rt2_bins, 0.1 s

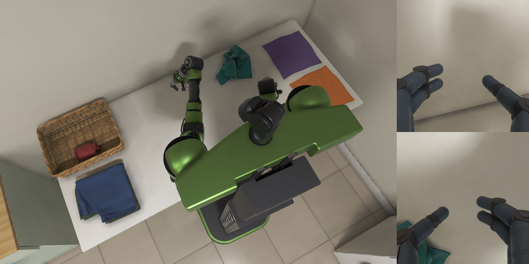R 394 -332 141, 0 0 -100, -71 70 1, 39, tips 0 -28 145, 12 27 147, -12 27 147. L 622 52 162, 0 0 -100, 33 94 0, 54, tips 0 36 146, 12 -35 146, -12 -35 147. Base. Camera -169 258 1560, 34 -12 -93, -40 -91 -3

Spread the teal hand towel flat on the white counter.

0 128 128 128 128 128 128 176 128 128 128 128 128 128 128 128 128 128 128 128 128 128 128 144 128 128 128 128 128 128 128 128 128 128 104 128
